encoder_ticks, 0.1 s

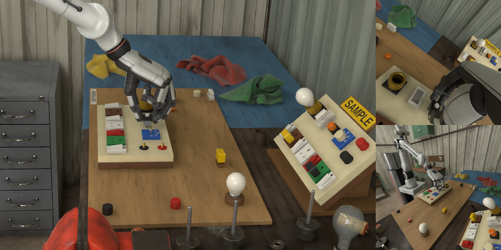R joints 15 -3 122 -6 27 -8, 582 -115 88, 0 0 -100, 97 -25 0, 19, tips 21 45 177, 34 84 178, 9 86 177, -15 61 80, -31 60 72. Torso joints 329. Base. Camera 56 -1556 755, 37 83 -41, 92 -38 6
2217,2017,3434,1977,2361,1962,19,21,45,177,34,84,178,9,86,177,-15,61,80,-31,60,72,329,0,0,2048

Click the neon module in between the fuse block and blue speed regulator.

2211,2020,3432,1940,2362,2005,4,23,59,173,32,75,175,9,80,175,-15,61,79,-31,60,72,329,0,0,2048
